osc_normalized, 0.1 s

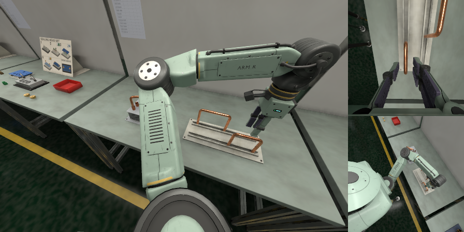R 561 -239 158, -1 0 -100, 98 -20 -1, 34. Base. Camera 237 13 492, 71 12 -70, 16 -99 0

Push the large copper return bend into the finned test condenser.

[-0.002, -0.002, -0.006, 0.000, 0.000, 0.000, 0.44, 0.000, 0.000, 0.000]
